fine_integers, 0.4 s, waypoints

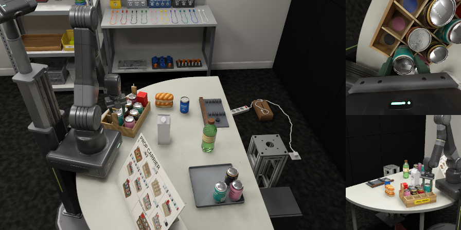R 94 262 123, 0 0 -100, 82 58 0, 57. Base. Camera 649 -879 1184, -15 74 -65, 98 22 2
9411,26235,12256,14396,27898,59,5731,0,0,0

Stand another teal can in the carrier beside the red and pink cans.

9448,26257,9537,14400,27897,65,4747,2,-7,-1
